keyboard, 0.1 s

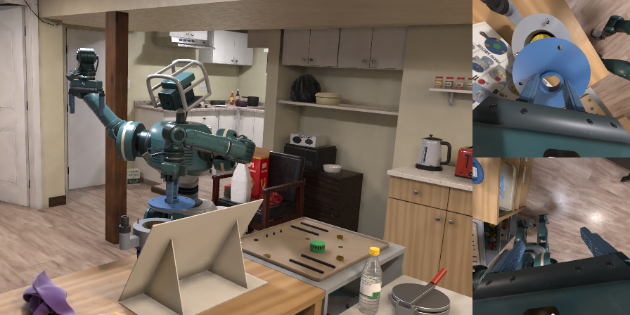R -570 185 1839, 0 100 0, -98 0 20, 110. L -186 413 1483, -1 100 0, 15 0 99, 45. Base. Camera 652, 1 18 98, 100 -5 0

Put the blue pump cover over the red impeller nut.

L> a11 f2 s7 x10
